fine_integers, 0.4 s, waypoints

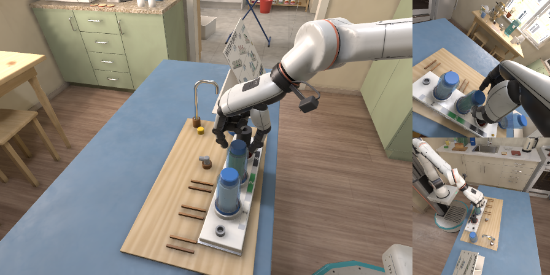R 599 -166 176, 0 -2 -100, 100 2 0, 31, tips 22 30 177, 22 103 178, 9 62 105, -14 57 94, -30 55 84. Base. Camera 543 294 606, 22 -72 -66, -96 -28 -2
59900,-16630,17594,21937,22334,-204,3050,2153,3039,17683,2163,10278,17842,897,6161,10526,-1389,5705,9376,-3011,5550,8416,0,0,0

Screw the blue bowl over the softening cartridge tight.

59963,-16632,17598,15810,27091,-23,3067,2175,3052,17685,2150,10236,17836,891,6178,10558,-1395,5714,9346,-3007,5599,8397,1,-4,0
